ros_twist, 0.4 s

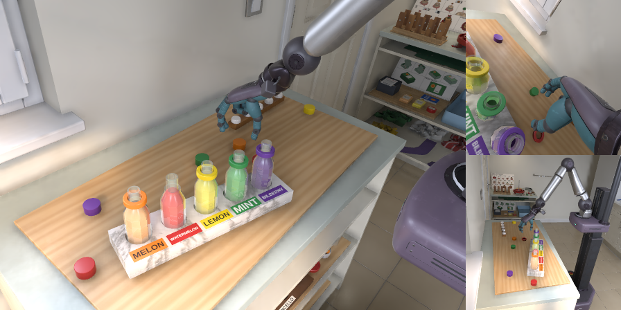R 555 66 1003, 0 0 -100, 95 30 0, 64, tips 15 7 125, 24 86 126, 6 86 126, -10 41 64, -21 39 59. Base. Camera 86 649 1491, 51 -62 -60, -73 -67 7

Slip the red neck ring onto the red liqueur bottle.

twist: {linear: {x: -0.009, y: -0.172, z: -0.159}, angular: {x: 0.01, y: -0.01, z: -0.15}}
gripper: {position: 0.064}
thumb: {thumb_x: 0.000, thumb_y: 0.000, thumb_z: 0.000}
index: {index_x: 0.000, index_y: 0.000, index_z: 0.000}
middle: {middle_x: 0.000, middle_y: 0.000, middle_z: 0.000}
ring: {ring_x: 0.000, ring_y: 0.000, ring_z: 0.000}
little: {little_x: 0.000, little_y: 0.000, little_z: 0.000}
cmd_vel: {linear: {x: 0.000, y: 0.000}, angular: {z: 0.000}}
